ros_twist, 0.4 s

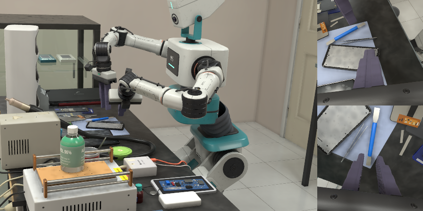R 424 -56 66, -8 -4 -100, 43 -90 0, 27. L 377 84 77, -1 -73 -69, -100 1 0, 0. Base. Camera 663 1941 646, -23 -94 -27, -97 22 5

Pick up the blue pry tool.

right_twist: {linear: {x: 0.000, y: 0.000, z: -0.025}, angular: {x: 0.00, y: 0.00, z: 0.00}}
right_gripper: {position: 0.027}
left_twist: {linear: {x: 0.000, y: 0.000, z: 0.000}, angular: {x: 0.00, y: 0.00, z: 0.00}}
left_gripper: {position: 0.000}
cmd_vel: {linear: {x: 0.000, y: 0.000}, angular: {z: 0.000}}
